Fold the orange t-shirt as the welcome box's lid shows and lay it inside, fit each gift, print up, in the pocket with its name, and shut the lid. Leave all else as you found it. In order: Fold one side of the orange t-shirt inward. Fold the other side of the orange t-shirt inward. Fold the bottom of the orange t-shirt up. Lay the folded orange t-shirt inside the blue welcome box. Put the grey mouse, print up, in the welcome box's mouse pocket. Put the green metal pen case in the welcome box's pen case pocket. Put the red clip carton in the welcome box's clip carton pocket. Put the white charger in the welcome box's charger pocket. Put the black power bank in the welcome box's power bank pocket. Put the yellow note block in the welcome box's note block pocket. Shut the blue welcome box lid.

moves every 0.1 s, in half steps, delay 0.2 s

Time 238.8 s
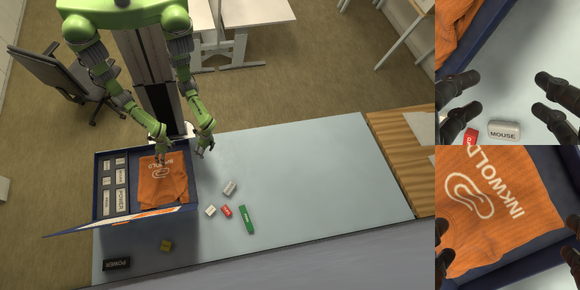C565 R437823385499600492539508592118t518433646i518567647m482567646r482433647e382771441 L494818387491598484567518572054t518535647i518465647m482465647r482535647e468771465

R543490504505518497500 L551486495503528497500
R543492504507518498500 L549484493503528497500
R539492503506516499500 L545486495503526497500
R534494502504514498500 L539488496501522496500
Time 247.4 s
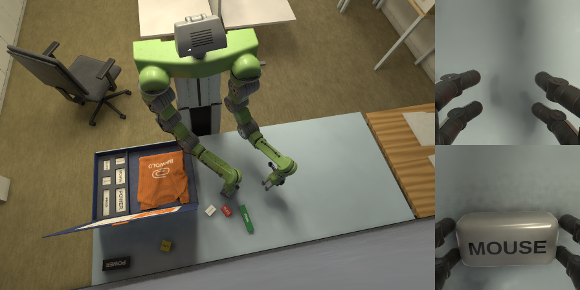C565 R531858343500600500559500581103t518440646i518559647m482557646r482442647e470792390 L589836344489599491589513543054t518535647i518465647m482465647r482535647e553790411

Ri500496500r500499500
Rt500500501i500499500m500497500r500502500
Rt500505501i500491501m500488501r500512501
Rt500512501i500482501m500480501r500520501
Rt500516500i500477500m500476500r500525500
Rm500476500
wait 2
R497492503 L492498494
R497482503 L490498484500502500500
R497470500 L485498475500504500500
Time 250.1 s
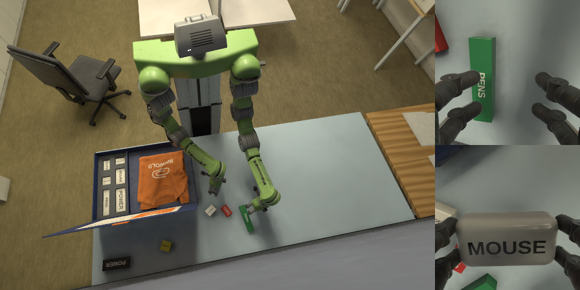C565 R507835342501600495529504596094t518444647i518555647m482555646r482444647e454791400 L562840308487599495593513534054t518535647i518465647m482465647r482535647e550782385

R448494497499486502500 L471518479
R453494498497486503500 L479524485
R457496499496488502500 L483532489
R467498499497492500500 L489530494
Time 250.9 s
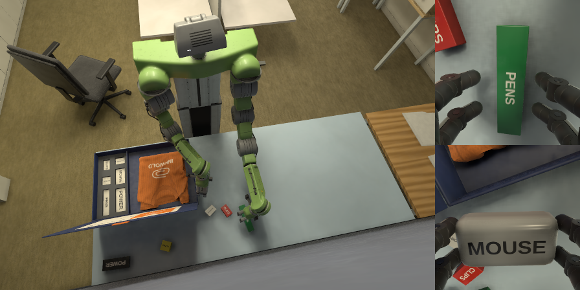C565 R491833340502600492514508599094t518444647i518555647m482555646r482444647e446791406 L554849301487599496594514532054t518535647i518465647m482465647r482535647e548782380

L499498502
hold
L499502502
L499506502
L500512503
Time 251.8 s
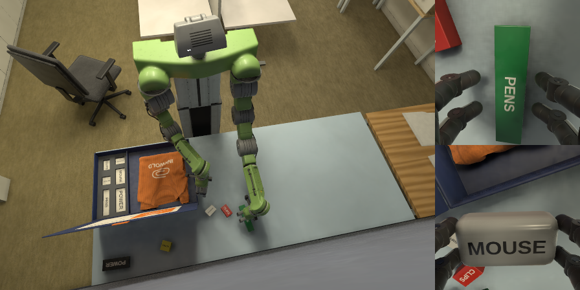C565 R490833340501600491513508599094t518444647i518555647m482555646r482444647e446791406 L553853301486599496594514532054t518535647i518465647m482465647r482535647e548782380

L499518502
L499512502
L499508502
L499504502
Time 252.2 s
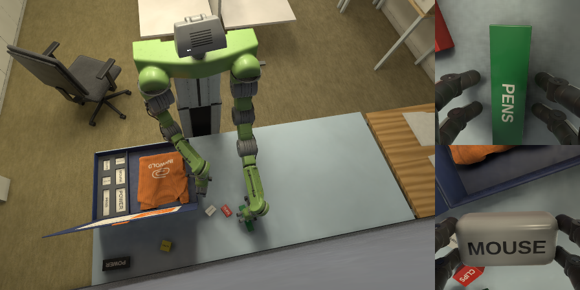C565 R490833340501600491513508599094t518444647i518555647m482555646r482444647e446791406 L553857301486599496594514532054t518535647i518465647m482465647r482535647e548782379

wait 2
L500498503
hold
L502498501
L502498501
hold
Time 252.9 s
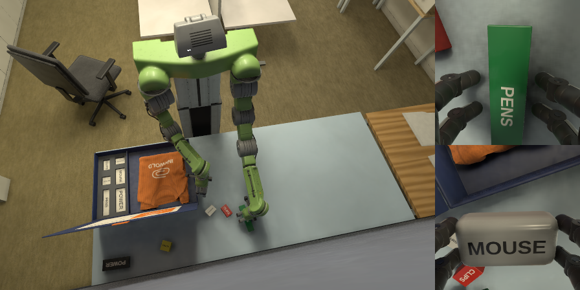C565 R490833340501600491513508599094t518444647i518555647m482555646r482444647e446791406 L553858301487599495594514532054t518535647i518465647m482465647r482535647e548783379

L500498503
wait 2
Lt500495500i500505500m500505500r500495500
hold
Lt500495500i500505500m500505500r500495500
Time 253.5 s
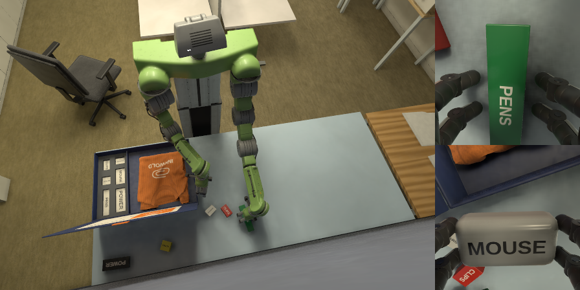C565 R490833340501600491513508599094t518444647i518555647m482555646r482444647e446791406 L554858301487599495594514532052t518534647i518466647m482466647r482534647e548783379

Lt500495500i500505500m500505500r500495500
Lt500495500i500505500m500505500r500495500
Lt500495500i500505500m500505500r500495500
Lt500495500i500505500m500505500r500495500
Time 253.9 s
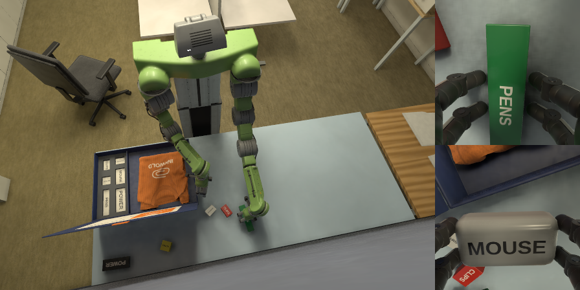C565 R490833340501600491513508599094t518444647i518555647m482555646r482444647e446791406 L554858301487599495594514532038t518527647i518472647m482472647r482527647e548783379

Lt500498500i500505500m500505500r500495500
Li500502499m500502499r500498499
Lt500494498i500508497m500508497r500492497
Lt500489496i500514495m500515495r500486495
Lt500487496i500517495m500517495r500483495
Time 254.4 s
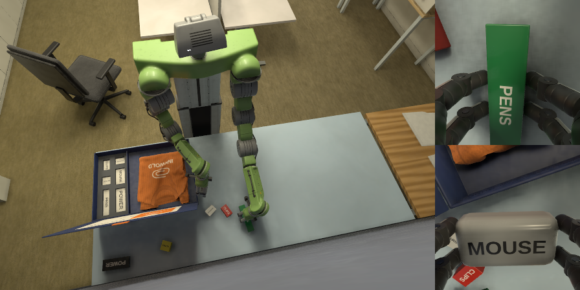C565 R490833340501600491513508599094t518444647i518555647m482555646r482444647e446791406 L554858301487599495594514532034t518525647i518475647m482475647r482525647e548783379

hold
hold
L500488503r500484495
L500478503
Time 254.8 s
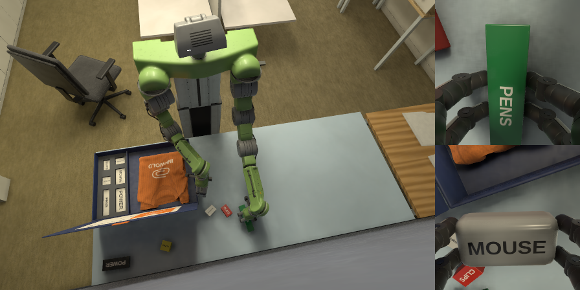C565 R490833340501600491513508599094t518444647i518555647m482555646r482444647e446791406 L554858301487599495594514532031t518523646i518476646m482476646r482523646e548783379

L499464502
L497458503
L501450506500502500500
L503448513500504500500
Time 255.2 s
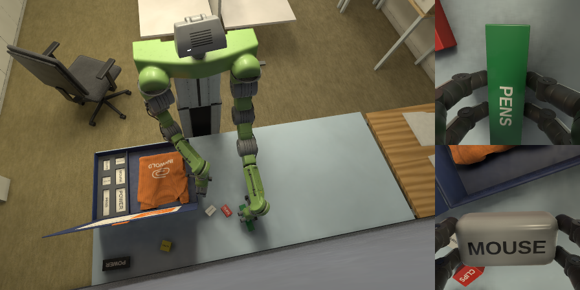C565 R490833340501600492513508599094t518444647i518555647m482555646r482444647e446791406 L554852301487599495593514533031t518523646i518476646m482476646r482523646e548782380

L508448525500504500500
L512452536500504500500e501512527
L516456547500506500500
L518460554500506500500
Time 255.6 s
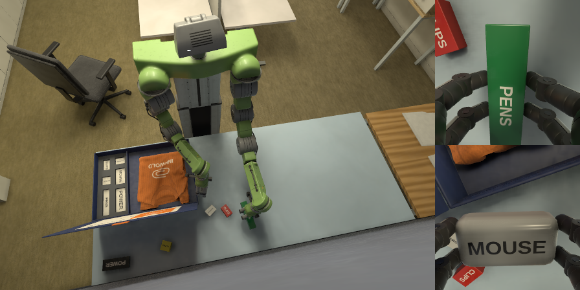C565 R490833340501600492513508599094t518444647i518555647m482555646r482444647e446791406 L555842305487599495594514530031t518523646i518476646m482476646r482523646e548783385

L518466554500506500500
L517474552500506500500
L514478553499506502500
L513480554497506500500
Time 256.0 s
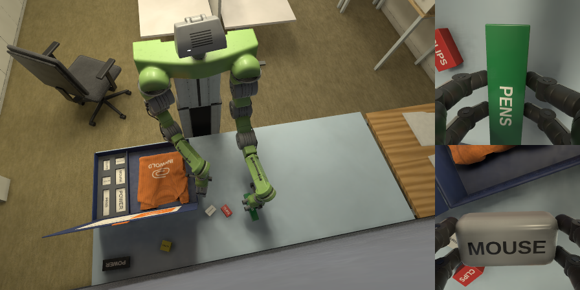C565 R490833340501600492513508599094t518444647i518555647m482555646r482444647e446791406 L559835316487599494596514526031t518523646i518476646m482476646r482523646e548786393

L513484557497508500500
L513486560499508502500
L512490556499506502500
L508492550499504502500
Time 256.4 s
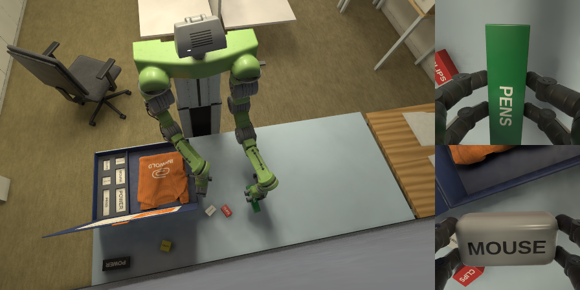C565 R490833340501600492513508599094t518444647i518555647m482555646r482444647e446791406 L562831327486599492597515521031t518523646i518476646m482476646r482523646e547788403

L507496539499504502500
L506498528
L501500514500502500500
hold
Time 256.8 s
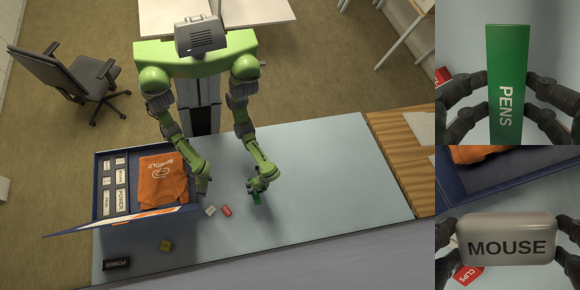C565 R490833340501600491513508599094t518444647i518555647m482555646r482444647e446791406 L564830335485598491597516518031t518523646i518476646m482476646r482523646e546789410

L499498502
hold
hold
B499497500
B497491500
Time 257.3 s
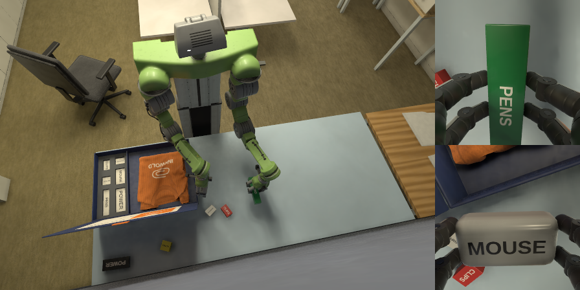C565 R490833340501600492513508599094t518444647i518555647m482555646r482444647e446791406 L564830336485598491597516517031t518523646i518476646m482476646r482523646e546789411

L497498503 B494484500
B491478500
B488471500
B486465499
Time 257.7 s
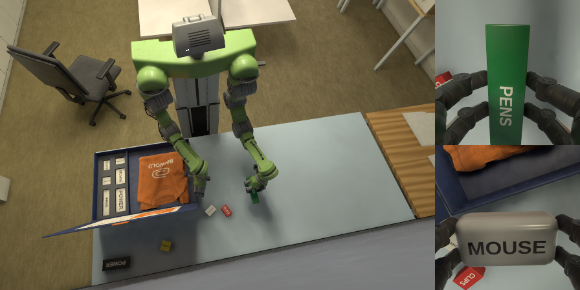C565 R485833341501600492513508599094t518444647i518555647m482555646r482444647e440791407 L558831337485598491597517517031t518523646i518476646m482476646r482523646e540789412

B484460499
B481455500
B479450500
B478445499
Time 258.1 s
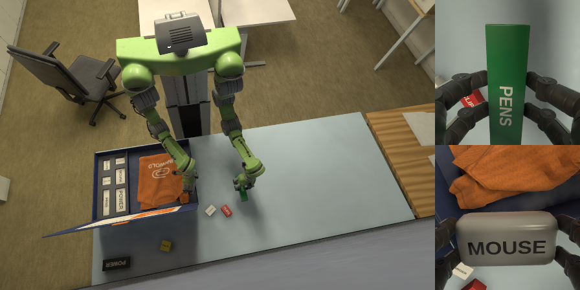C565 R467833345501600492513508599094t518444647i518555647m482555646r482444647e423791411 L541830340485598491597516517031t518523646i518476646m482476646r482523646e523789415

B477441499
B475437500
B474435500
B473432499
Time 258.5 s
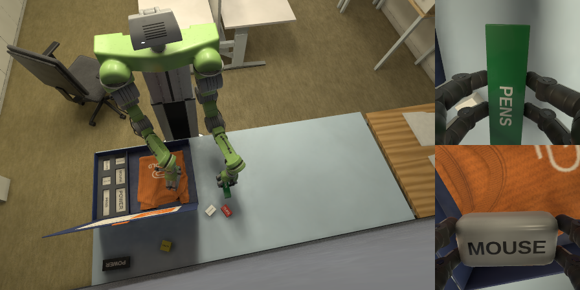C565 R442833350501600491513508599094t518444647i518555647m482555646r482444647e397791416 L515830345485598491597516517031t518523646i518476646m482476646r482523646e497789420

B472431499
B471430499
B471429499
B472429499
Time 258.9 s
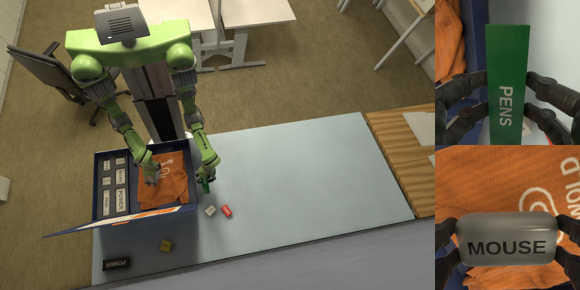C565 R411833356501600492514508599094t518444647i518555647m482555646r482444647e367791422 L484830351485598492597516517031t518523646i518476646m482476646r482523646e467789426

B472431500
B472432500
B473434499
B475437499
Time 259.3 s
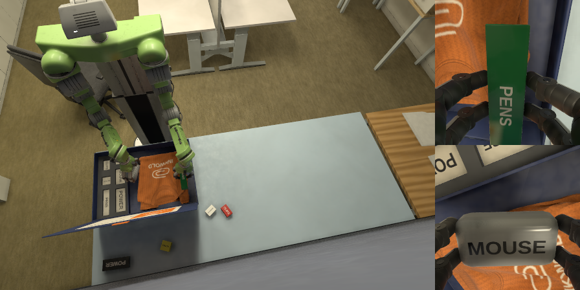C565 R384833361501600492514508599094t518444647i518555647m482555646r482444647e344791426 L457830357485599492597516517031t518523646i518476646m482476646r482523646e444789431

B476440499
B478444500
B479448500
B481453500
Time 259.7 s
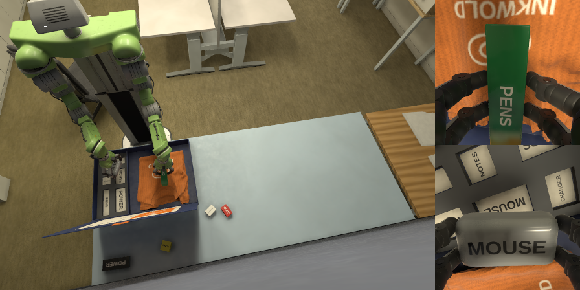C565 R353833367501600491514508599094t518444647i518555647m482555646r482444647e309791433 L426830363485599492597516517031t518523646i518476646m482476646r482523646e410789438

B483458499
B486464499
B488470500
B490476500
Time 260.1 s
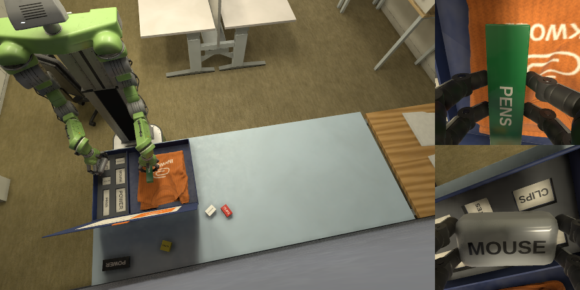C565 R333833371501600491514508599094t518444647i518555647m482555646r482444647e290791437 L407830366485599492597516516031t518523646i518476646m482476646r482523646e391789441

B493482500
B495489500
hold
hold
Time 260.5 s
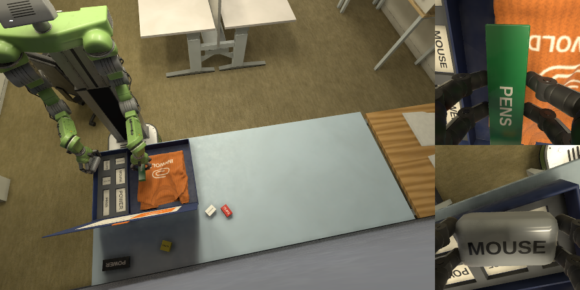C565 R325833373501600491514508599094t518444647i518555647m482555646r482444647e282791439 L398830368485599492597516516031t518523646i518476646m482476646r482523646e382789443

hold
hold
hold
hold
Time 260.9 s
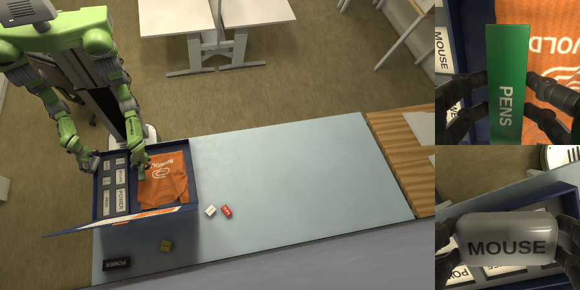C565 R326833373501600492514508599094t518444647i518555647m482555646r482444647e282791439 L399830368485598492597516516031t518523646i518476646m482476646r482523646e382789443

R507498498500498500500
R521498494500496500500
R537500489502492501500
R545500485503488500500
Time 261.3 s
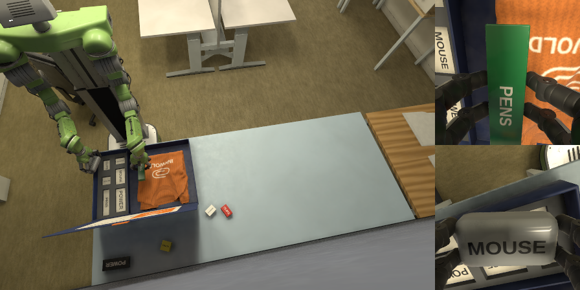C565 R327833372501600492513508599094t518444647i518555647m482555646r482444647e283791438 L399830368485599491597516516031t518523646i518476646m482476646r482523646e382789443

R554500482504486501500
R556502481504486501500
R555502483503484500500
R551504485503484500500
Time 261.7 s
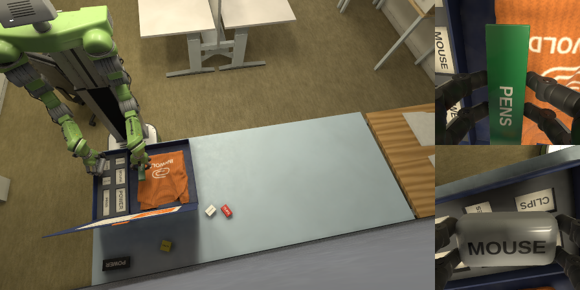C565 R338833369500600495504505600094t518444647i518555647m482555646r482444647e290789430 L399830368485599492597516516031t518523646i518476646m482476646r482523646e382789443

R547506487503484500500
R543508486503484500500
R538508487503484500500
R534510489503484500500
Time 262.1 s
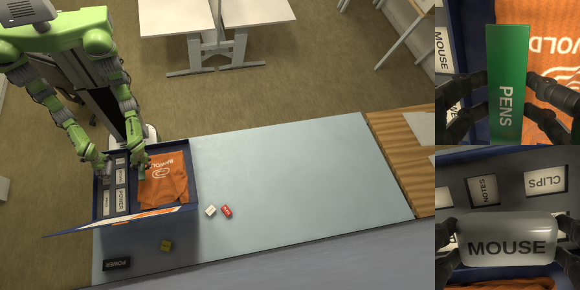C565 R349835365500600497492502600094t518444647i518555647m482555646r482444647e298787423 L399830368485598492597516516031t518523646i518476646m482476646r482523646e382789443

R530514491503488500500
R526518493501490498500
R519526495
R515532497
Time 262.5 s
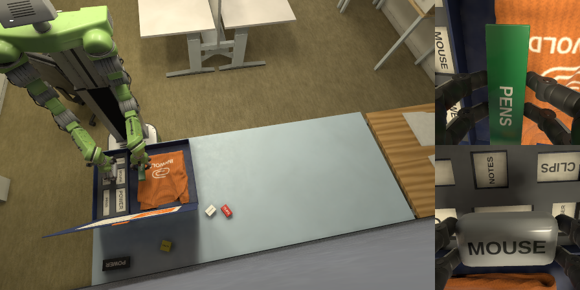C565 R355838363499600500483500599094t518444647i518555647m482555646r482444647e302786420 L399830368485598492597516516031t518523646i518476646m482476646r482523646e382789443

R508530499
R504522501
R502510501
hold
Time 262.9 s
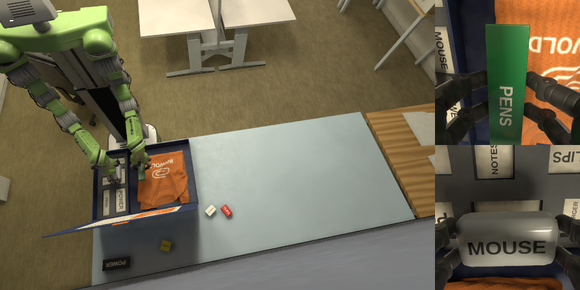C565 R358845362500600500482500598094t518444647i518555647m482555646r482444647e304787418 L399830368485598492597516516031t518523646i518476646m482476646r482523646e382789443

hold
hold
R497502500
R497504500
R499508502
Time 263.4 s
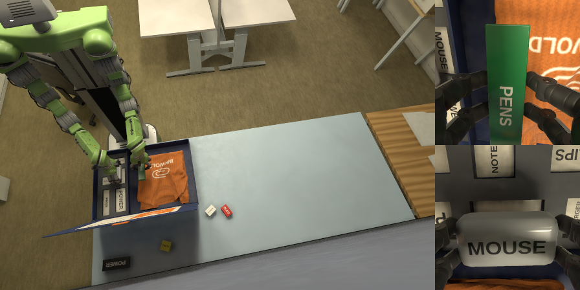C565 R358845362500600499482501598094t518444647i518555647m482555646r482444647e304787418 L399830368485598492597516516031t518523646i518476646m482476646r482523646e382789443

R499512502
R499516502
R499516502
R499518502
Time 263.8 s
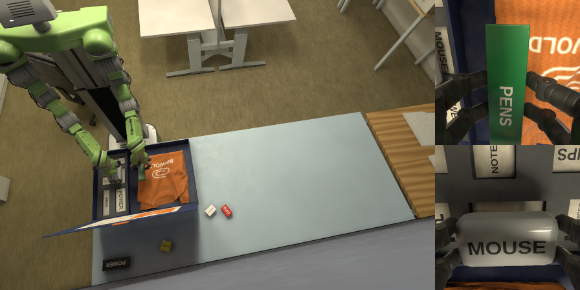C565 R358848362500600500482500598094t518444647i518555647m482555646r482444647e304788418 L399830368485598492597516516031t518523646i518476646m482476646r482523646e382789443

R499518502
R499518502
R499518502
R499516502
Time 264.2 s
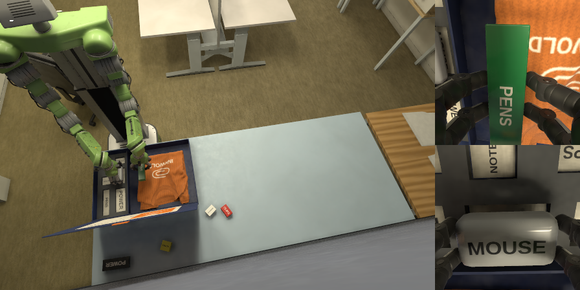C565 R359852362500600500482500598094t518444647i518555647m482555646r482444647e305789418 L399830368485598492597516516031t518523646i518476646m482476646r482523646e382789443

R497514503
R499508502
R497506500
hold
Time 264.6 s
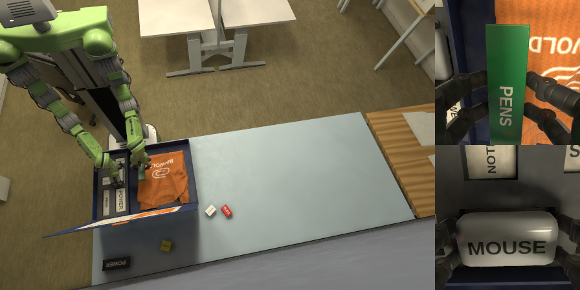C565 R359856362500600500482500598094t518444647i518555647m482555646r482444647e305789418 L399830368485598492597516516031t518523646i518476646m482476646r482523646e382789443

hold
R497500503500500500500t500510501i500484501m500482501r500519501
Rt500503501i500494501m500494501r500506501
Rt500499500i500501500m500501500r500499500
R499500502t500499500i500502500m500501500r500499500
Rt500499500i500502500m500502500r500499500
Rt500498500i500502500m500502500r500498500
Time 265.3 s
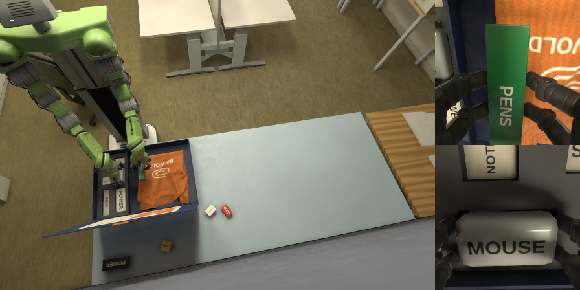C565 R359856362500600500482500598098t518442647i518556647m482556646r482442647e305789418 L399830368485598492597516516031t518523646i518476646m482476646r482523646e382789443

Rt500495500i500506500m500506500r500495500
Rt500496500i500507500m500505500r500496500
Rt500498500i500507500m500503500r500498500
Ri500505499
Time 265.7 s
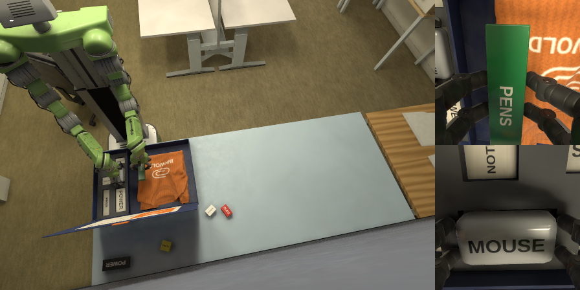C565 R359856362500600500482500598107t518438647i518561647m482561647r482438647e305789418 L399830368485598492597516516031t518523646i518476646m482476646r482523646e382789443

hold
Ri500499500
Ri500497500
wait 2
R499488502
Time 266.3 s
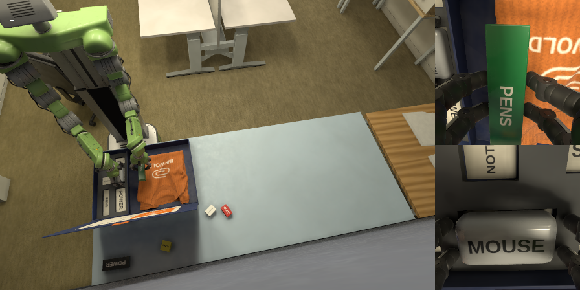C565 R359856362500600500482500598109t518438647i518563647m482562647r482438647e305789418 L399830368485598492597516516031t518523646i518476646m482476646r482523646e382789443

R499476502
R499460502
R497450500
R493446502500504500500
R489448504500510500500 L497498500
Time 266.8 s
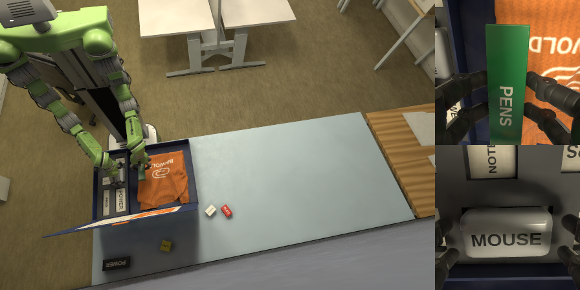C565 R359850362500600500482501598109t518438647i518562647m482562647r482438647e304788418 L399830368485598492597516516031t518523646i518476646m482476646r482523646e382789443

R473450504497516500500 L496498492t500487496i500515496
R456452503496520499500t500502500i500497500m500498500r500502500 L494498479
R438456504496522499500t500503500i500495501m500495501r500504501 L489498466
R428464503496522499500t500507501i500489502m500489502r500511502 L485498455
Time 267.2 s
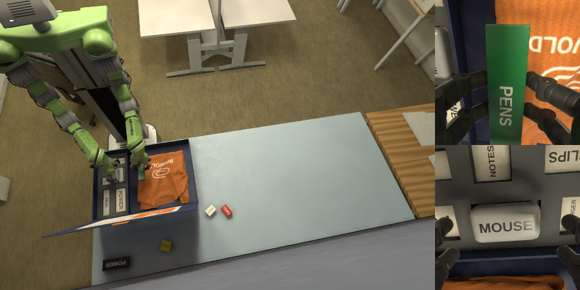C565 R355840363501600498490502599108t518438647i518562647m482562647r482438647e301788420 L399830367485598492597516516031t518523646i518476646m482476646r482523646e382788442

R428476503497522500500t500503500i500497500m500497500r500503500 L480498448
R431484503497522500500t500501500i500497500m500498500r500502500 L476500447
R435492504497522500500t500505500i500491500m500492500r500508500 L469500452500500500500
R438496504497524500500t500502499i500498499m500498499r500502499 L461500456
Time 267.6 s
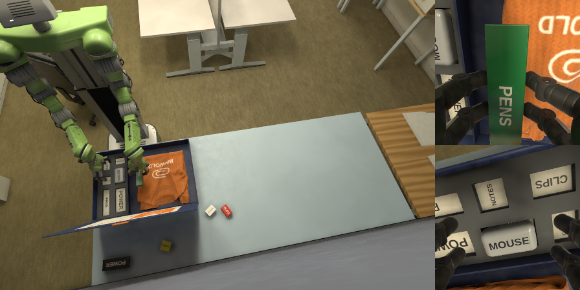C565 R343833363502600495504505600095t518443647i518554648m482554648r482445648e294788425 L396830358485598492597516516031t518523646i518476646m482476646r482523646e383787435

R441496503499524502500t500504499i500499499m500499499r500502499 L455500461502500501500
R442496502499522502500t500502500i500497500m500498500r500501500 L449500464
R439498502496522502500t500508501i500488500m500489500r500510500 L444500465500498503500
R439498502496524502500t500503500i500496500m500496500r500504500 L440502467500498503500
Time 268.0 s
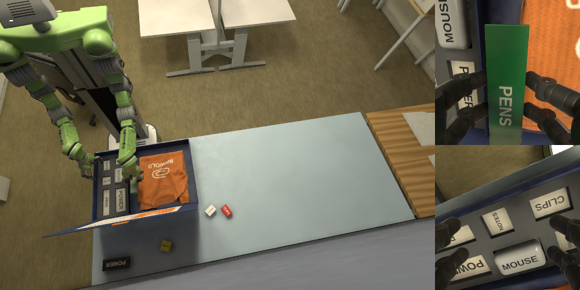C565 R329832363501600493522507597088t518447646i518551647m482552647r482448647e287790431 L388831348484599494597517517031t518523646i518476646m482476646r482523646e382784425

R442498502497524500500t500504499r500502499 L438502468
R442498502497522500500t500502500i500496500m500497500r500503500 L437502467502500501500
R440500501496522502500t500499500i500499500m500498500r500502500 L436504468
R440500501496522502500t500504500i500497500m500496500r500504500 L436502468500500503500
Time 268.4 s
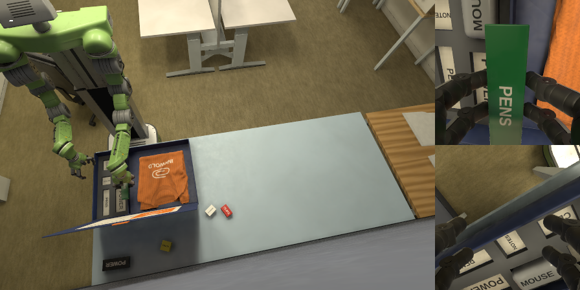C565 R316832363500600490538509592077t518452646i518545647m482546647r482454647e282791436 L375832340483598494597518517031t518523646i518476646m482476646r482523646e378782419

R439498499497522500500t500505500 L437504470500500503500
R440498501497522500500i500497500m500496500r500505500 L440506469500500503500
R446498500497522500500t500505500 L443508469
R453500501499518502500t500503500i500495500m500495500r500505500 L444512467
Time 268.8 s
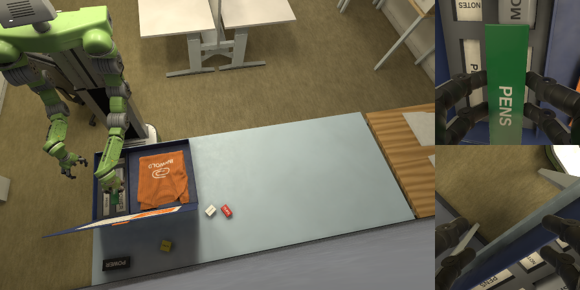C565 R305832363498599488550511586071t518455647i518542647m482543647r482457647e280792439 L364833334482598496597518518031t518523646i518476646m482476646r482523646e375779413

R464500499499514502500i500498500m500498500r500502500 L443518469
R476500501499510502500t500502500i500498500m500498500r500502500 L446524472
R487500503t500508499i500490498m500490498r500510498 L460530480
R496498502t500502500i500499500m500498500r500501500 L472530490
